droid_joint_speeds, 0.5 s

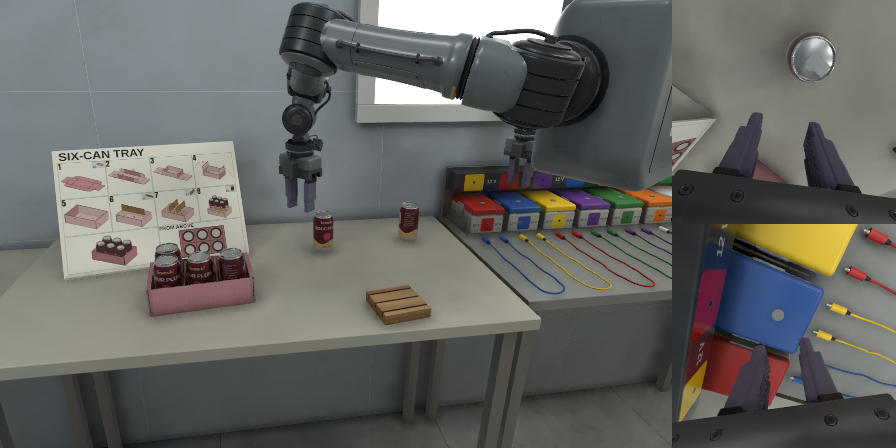R joints 120 71 -131 132 -74 -1 56, 339 -342 149, 0 0 -100, -100 -2 0, 32. L joints 103 32 -119 79 -70 15 -120, 574 260 143, 0 0 -100, -97 -23 0, 44. Torso joints 579. Base. Camera -292 895 511, 70 -61 -36, -65 -76 2

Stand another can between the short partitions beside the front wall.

[0.00, 0.00, 0.00, 0.00, 0.00, 0.00, 0.00, 0.66, -0.09, -0.18, 0.16, -0.02, -0.07, -0.07, 0.60, 0.16, 0.000, 0.000, 0.000, 0.000]
